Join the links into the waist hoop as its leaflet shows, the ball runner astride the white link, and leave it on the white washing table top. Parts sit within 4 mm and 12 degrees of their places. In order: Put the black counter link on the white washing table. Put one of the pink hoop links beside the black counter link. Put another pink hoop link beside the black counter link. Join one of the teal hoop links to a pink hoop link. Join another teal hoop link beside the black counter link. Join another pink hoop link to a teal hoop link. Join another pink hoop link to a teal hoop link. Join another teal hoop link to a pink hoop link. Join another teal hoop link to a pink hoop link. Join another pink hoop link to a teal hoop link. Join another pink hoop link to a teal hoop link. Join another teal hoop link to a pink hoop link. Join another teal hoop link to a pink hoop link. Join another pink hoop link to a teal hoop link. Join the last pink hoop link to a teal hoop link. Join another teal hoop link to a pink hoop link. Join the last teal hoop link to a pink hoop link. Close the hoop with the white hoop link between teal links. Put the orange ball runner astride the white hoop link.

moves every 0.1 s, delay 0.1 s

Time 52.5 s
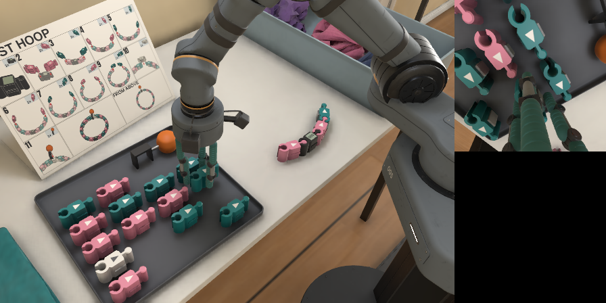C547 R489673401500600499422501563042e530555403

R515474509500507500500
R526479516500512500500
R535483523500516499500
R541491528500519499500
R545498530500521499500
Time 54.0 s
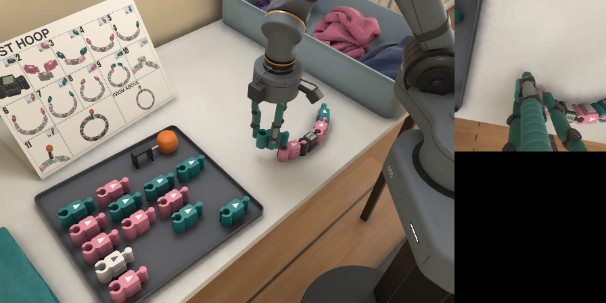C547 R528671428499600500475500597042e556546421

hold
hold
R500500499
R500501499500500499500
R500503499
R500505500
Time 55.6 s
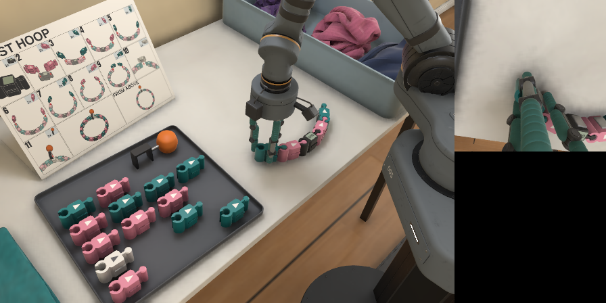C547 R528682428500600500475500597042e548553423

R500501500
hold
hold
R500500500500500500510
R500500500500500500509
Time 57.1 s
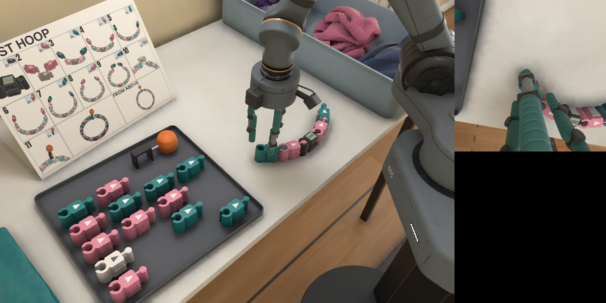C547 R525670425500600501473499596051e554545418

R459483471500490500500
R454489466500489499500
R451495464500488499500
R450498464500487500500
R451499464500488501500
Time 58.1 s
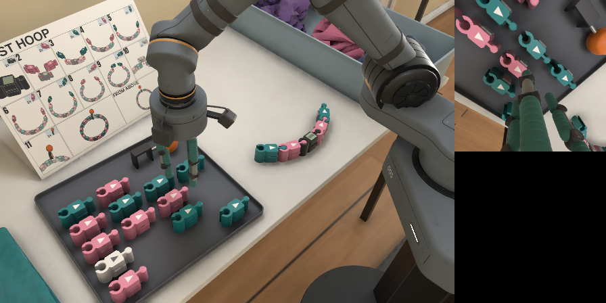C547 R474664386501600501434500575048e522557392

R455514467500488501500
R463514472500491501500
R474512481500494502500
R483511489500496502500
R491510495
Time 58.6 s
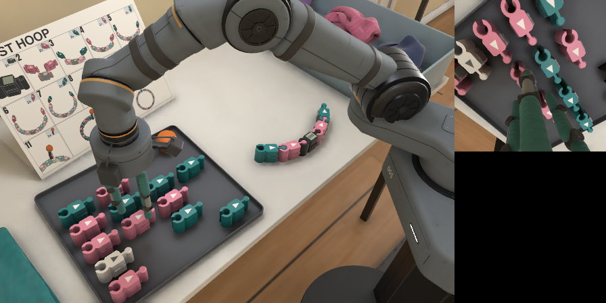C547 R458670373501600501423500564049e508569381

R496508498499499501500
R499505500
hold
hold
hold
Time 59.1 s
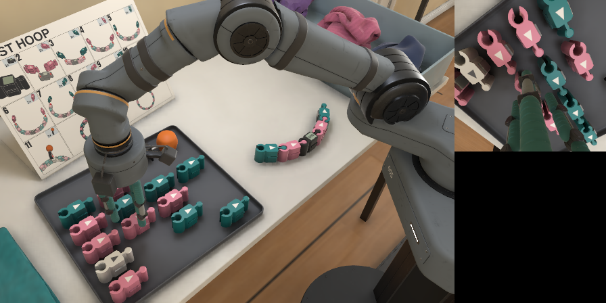C547 R456673372500600500422500563049e507571381

R500502499
R500504498
R500510499
R500516499
R500518500
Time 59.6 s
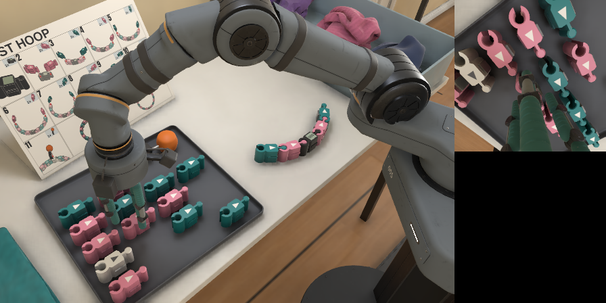C547 R456676372500600500422500563048e506573381

R500516500e498513502
R500509500e500508502
R500503501499500500482
R500500500
hold
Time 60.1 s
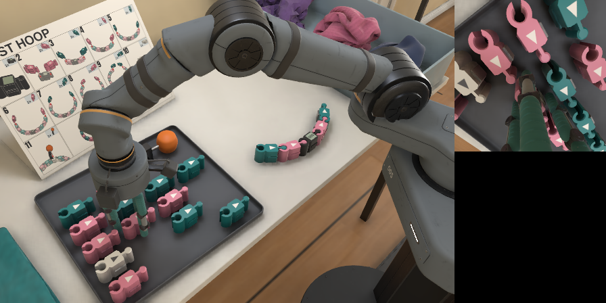C547 R456681372500600499422501563046e505577381

hold
hold
hold
R500499500
R500492500
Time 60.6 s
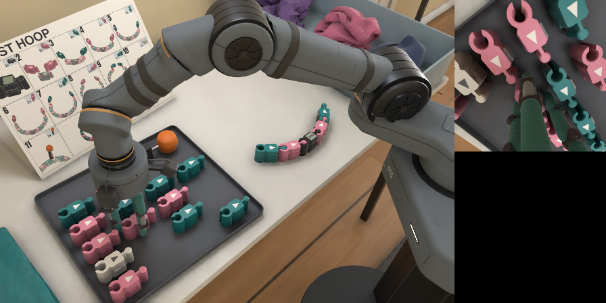C547 R457681372500600499422501563042e505576381

R500484500
R500475500
R501469501
R507470506501503500500
R515474514501507500500
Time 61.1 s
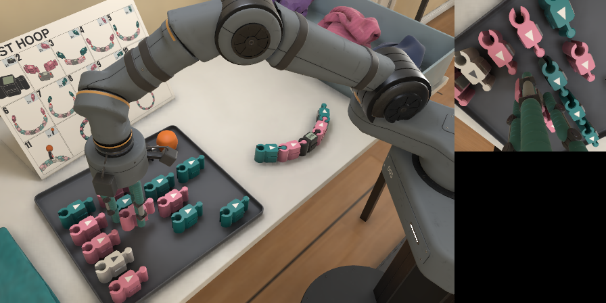C547 R457670372500600499423500563042e510568382

R526478524500512500500
R535480534499516499500
R542487540500520499500
R546493543500522499500
R547498543500522498500
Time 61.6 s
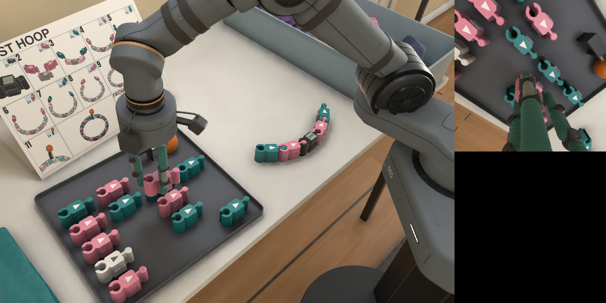C547 R473660388499600500443499582042e526554396

R547500544500522498500
R547501544500522499500
R547502544500522499500
R547507544500522499500
R546512543500522499500
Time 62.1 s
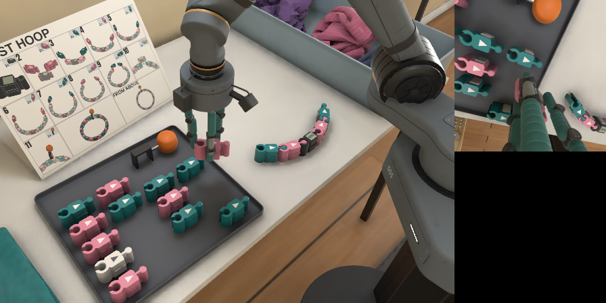C547 R498661413500600500481500598042e542546411

R539514537500519499500e521501525
R531514529500515499500
R521514520501509500500
R512513511501505500500
R505510504
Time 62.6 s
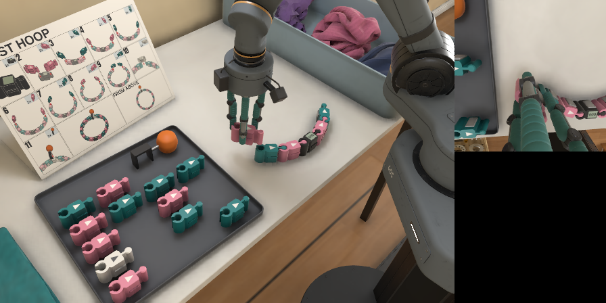C547 R515668429500600500509500600042e549548421

R501507501500501500500
R500504500
hold
R500500500
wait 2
R499500500501499499500
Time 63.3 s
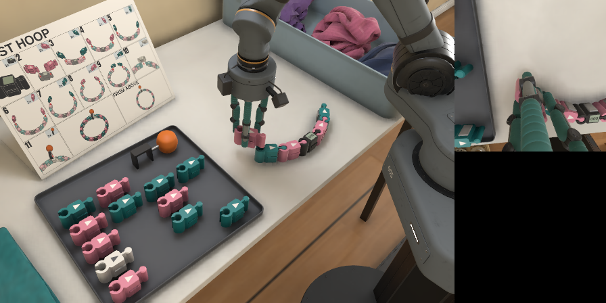C547 R515671430500600500511500599042e548549421

R499502500
R499504500
R499507500
R500510500
R500512500
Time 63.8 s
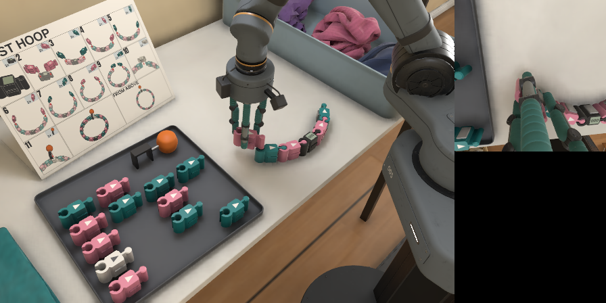C547 R515673430501600501510499600042e545550421

R500513500
R500514500
R500514500
R500512500
R500508500
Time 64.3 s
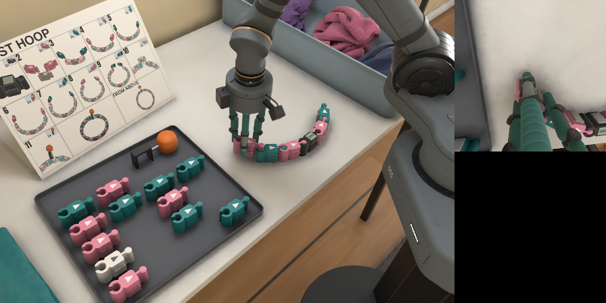C547 R515681430501600501510499600042e540555422

R500505500
R500503500
hold
hold
R500500500500500500510
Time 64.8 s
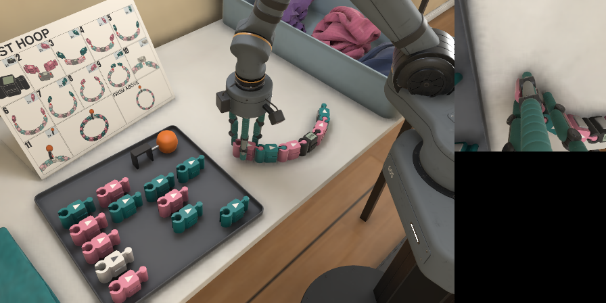C547 R515682430501600501510499600042e540556423

R500500500500500500508
hold
R500500500
R500498500
R500494500
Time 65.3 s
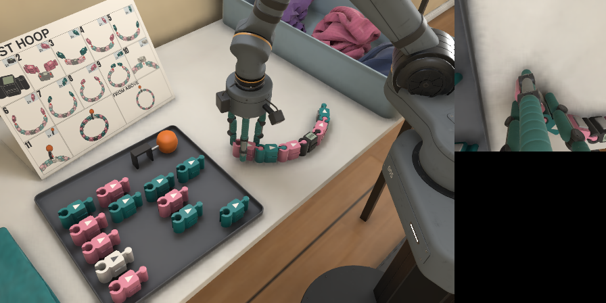C547 R515682430501600501510499600050e540556423

R501487500500500499500
R501481500
R497477496500501500500
R493475489500505500500
R486476478500510499497
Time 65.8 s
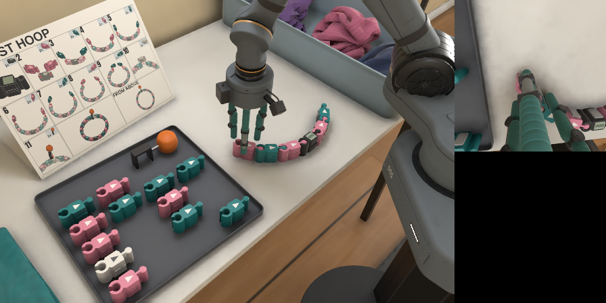C547 R514673429501600501511499599050e545549419

R479479466500515500500
R472484457500519500500
R469488451500521500500
R467493449500522500500
R467497449499523500500
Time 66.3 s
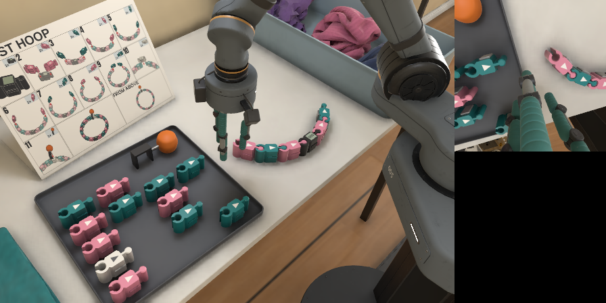C547 R501664407501600501542499591047e539546404

R468499449499523501500
R468500449500523501500
R467500448500523501500
R467501448499523501500
R467501449499523501500
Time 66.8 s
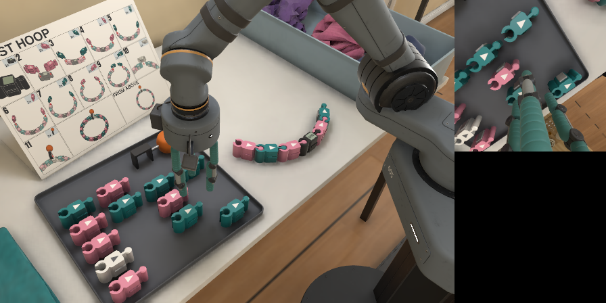C547 R485663379501600500576499565047e526551386

R468500449500523501500
R467504448500523501500e478520467
R467510448500522501500
R470514453499520501500
R475514461499517502500
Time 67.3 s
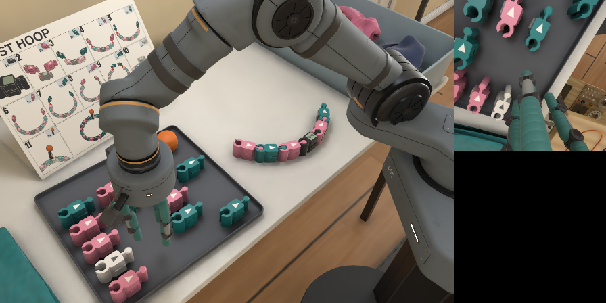C547 R468666351502600500596498527047e513563367

R482512472500513502500
R488511483500508501500
R493510492499504501500
R497508498
R500504500
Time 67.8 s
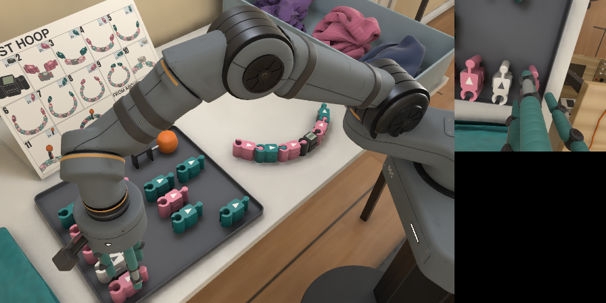C547 R461673340501600499600499510047e508570360

hold
hold
hold
R499502501501500501500
R499504501
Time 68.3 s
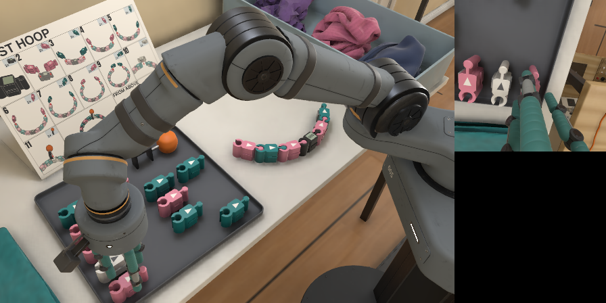C547 R461673340500600499600500510047e508570360

R500509501
R500514501
R500517501
R499514500
R500508500
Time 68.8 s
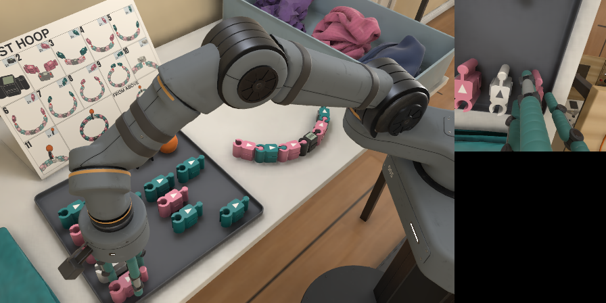C547 R461680340500600500600500510047e506574360

R500502500500500500478
hold
R500500500
hold
hold
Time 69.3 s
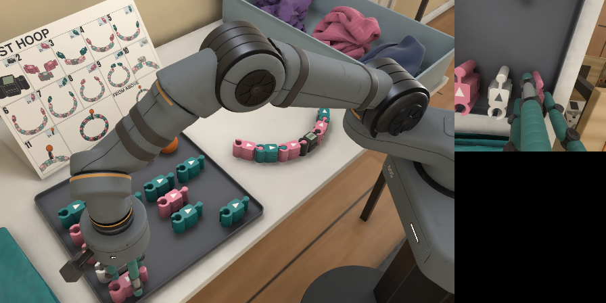C547 R461681340500600500600500510038e506574360

hold
R500499500
R500493500
R500484500
R500474500
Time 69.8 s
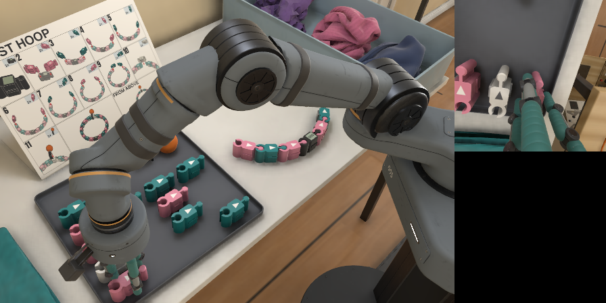C547 R461677340500600500599500510037e507572360

R501469501
R506471507500498500500
R513477516500496500500
R523482529500493500500
R532485539500491499500
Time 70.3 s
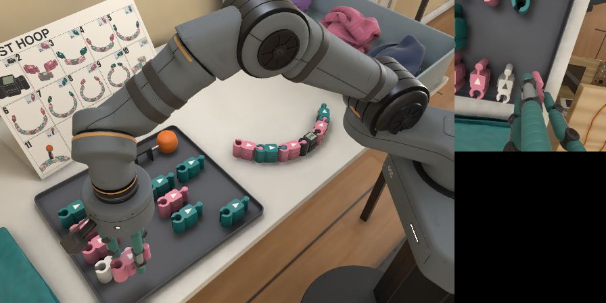C547 R468663349498600500598502518037e515560367

R538488546500489499500
R541491550500488498500
R543493551500488498500
R543495552501488499500
R543498552501488499500
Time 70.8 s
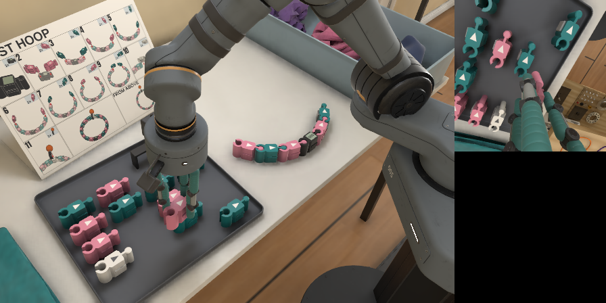C547 R487659374498600500593502537037e532547386

R543500551500488498500e532489535
R542500551500488498500
R542500552500488499500
R542500552500488499500
R543501552501488499500
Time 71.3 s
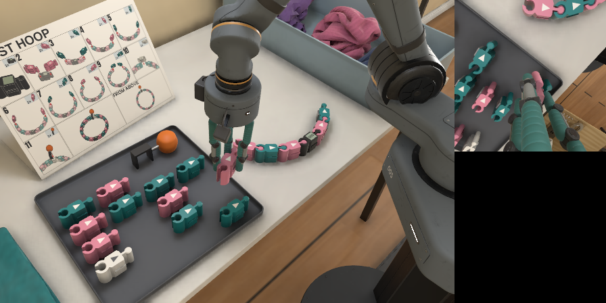C547 R509659402499600499582501557037e549541404

R542500552501488499500
R542500551501488499500
R543500551500488499500
R542501552500488499500
R542501552501488499500
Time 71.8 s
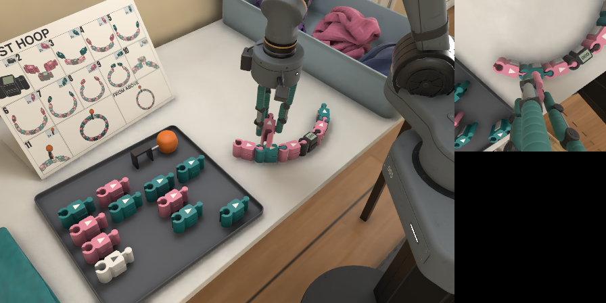C547 R531659431499600499567501574037e566539420

R542501552501488499500
R543503551501487500500
R543506552501487500500
R542509552501488499500
R541511550501488499500
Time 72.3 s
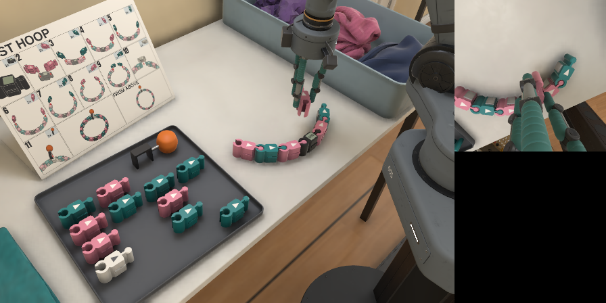C547 R554662459499600499549501587037e580541435

R535511544501490500500
R528510535501492500500e510508523
R518511523501494499500
R509512513
R503510506
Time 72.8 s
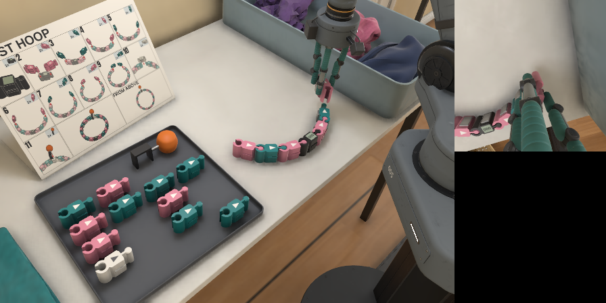C547 R566668476500600499537501593037e585546447

R501507501501499500500
R499504500
hold
R499500500
hold
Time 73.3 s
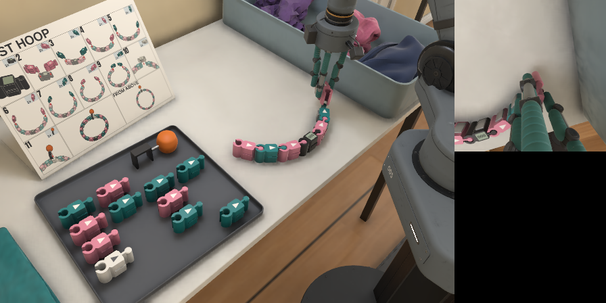C547 R566670476500600500536500593037e584547448

hold
R500501499
R500502499
R500504499
R500506500
R500509500
R500512500
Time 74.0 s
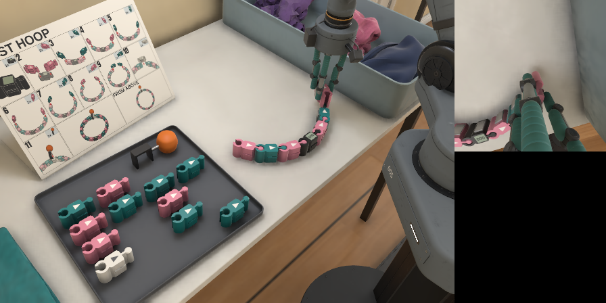C547 R567673476500600500536500593037e583549450

R500514500
R499514500
R499513501
R500511500
R500508500
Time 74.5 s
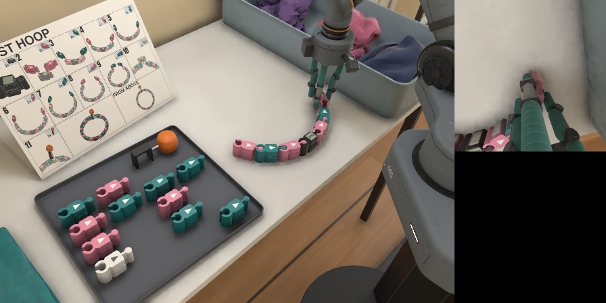C547 R566680476500600500536500593037e580553454

R500505500
R500503500
hold
hold
R500500500500500500510
R500500500500500500508
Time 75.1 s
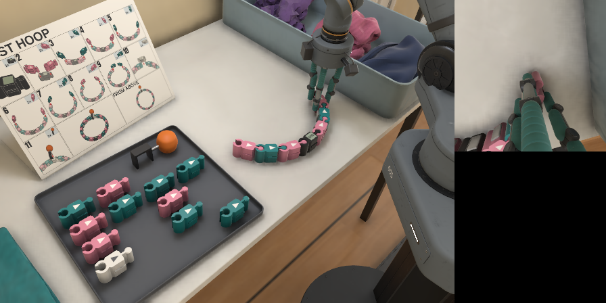C547 R566682476500600500536500593037e580554455

hold
hold
R500498500
R500493500
R500487500
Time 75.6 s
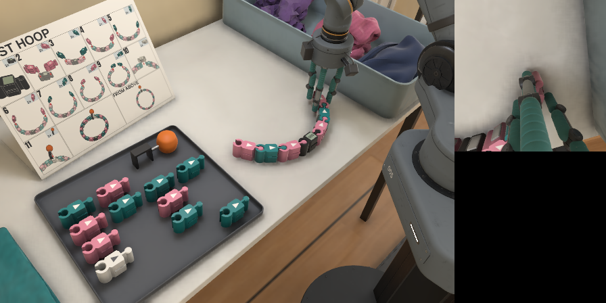C547 R566681476500600500536500593045e580553454

R500483500
R498479496500499500500
R492476489499496500500
R484477477499491500507
R476480464500486499500
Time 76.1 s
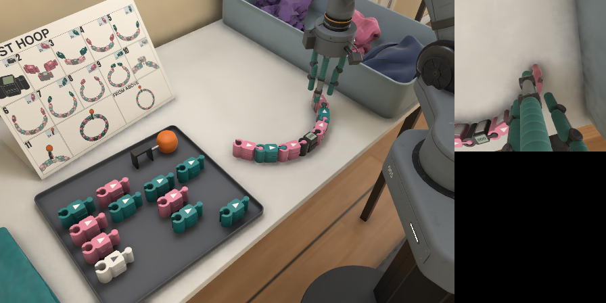C547 R564670473499600500532501595045e582546445

R470483455500483499500
R465487449500480500500
R464493446499479500500
R464498445499479500500
R463500445499479500500e480500474
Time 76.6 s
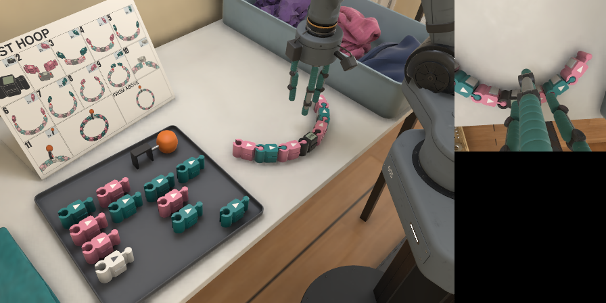C547 R548663447500600501498499600052e572539427

R463500445499479500500e482503475
R464500445498479500500e478503475
R462500445498479500500e474503474
R462501445499479500500
R463501445499479501500
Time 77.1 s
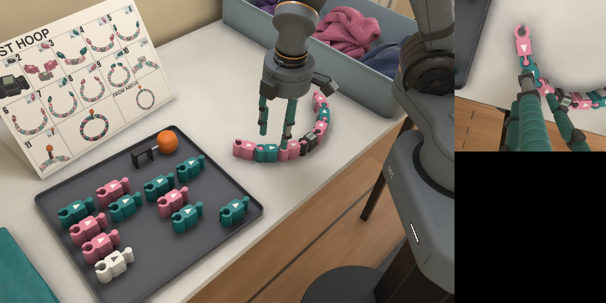C547 R529663417501600501460500592052e560541412

R463504445499479501500
R463510445499479500500
R466514449499481500500
R472513458499484500500
R480511470499488501500
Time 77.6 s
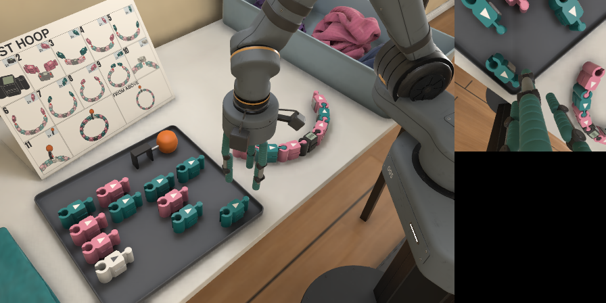C547 R511667388501600501429500571052e542546395

R487511482499493501500
R493511491499496501500
R497508497
R499504500
R501502501
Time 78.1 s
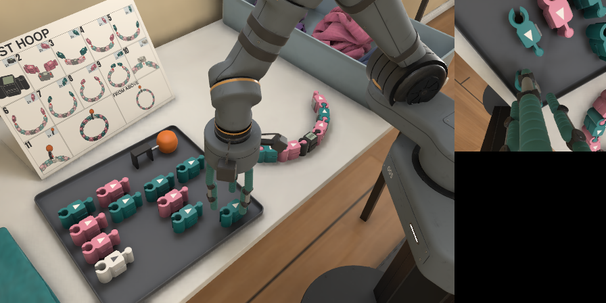C547 R506673381501600500422500563052e537550391

hold
R500500500
hold
R500501500
R500502499
R500506499501500499500
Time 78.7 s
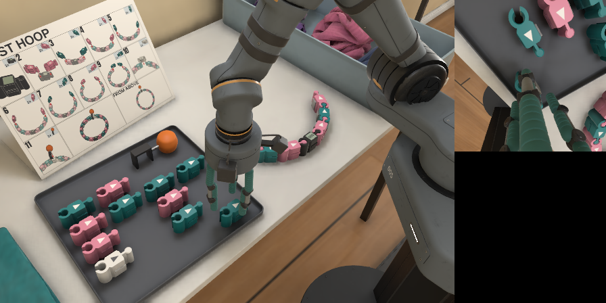C547 R506673381500600500422500563052e537550391

R500512499
R499516500
R500516500
R500511500
hold
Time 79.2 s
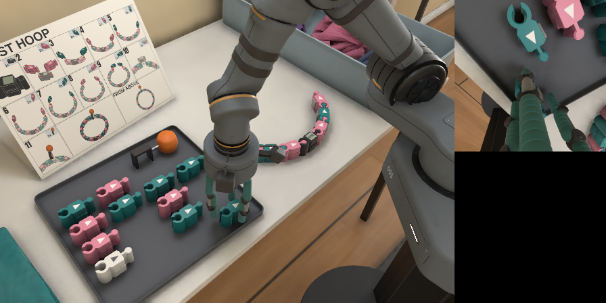C547 R506680381501600501422500563052e532555389

R500501500500501500478
hold
R500500500500500500500
hold
hold
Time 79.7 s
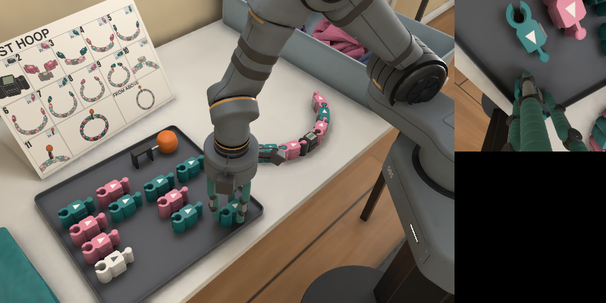C547 R506680381501600501423500563043e532555389

hold
R500496500
R500488500
R500479500
R500471500
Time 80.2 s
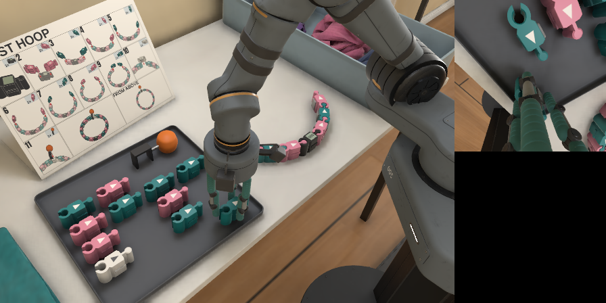C547 R506676381501600501423500563042e535551390

R500469504500503500500
R500472512500508500500
R500476523500515500500
R499479534500523500500
R499484543500529500500
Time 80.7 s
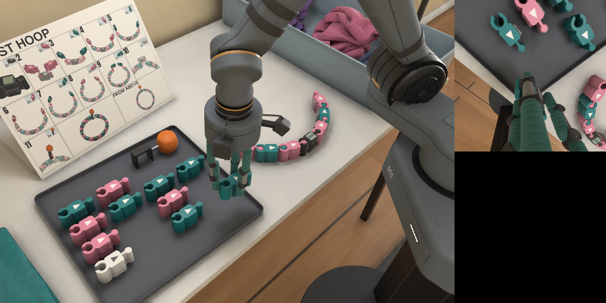C547 R506661390501600500438500578042e544544397

R498492549501534500500
R499499552501536500500
R499502553501536501500
R499504553501535501500e502508529
R498508552501535501500
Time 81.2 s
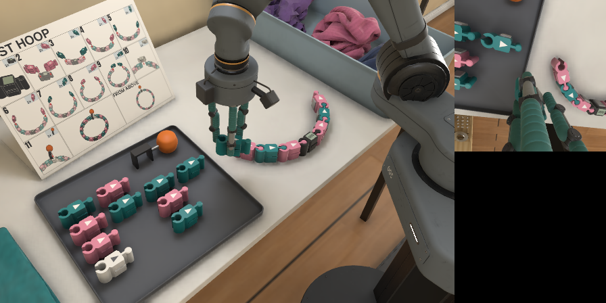C547 R504660420501600500505500600042e546545412

R499512548500533501500
R499514539500527501500
R499515528501520501500
R499514517501512501500
R499512509501506500500
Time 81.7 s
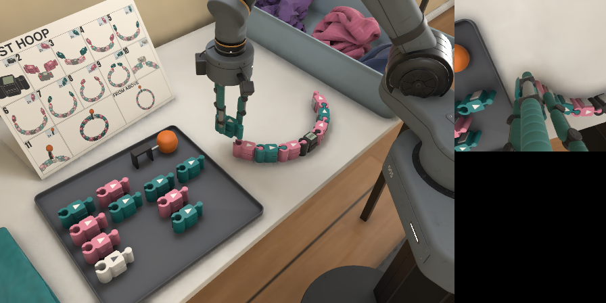C547 R504667436500600499542501591042e543551424

R499509504
R500506500
R500502499
hold
hold
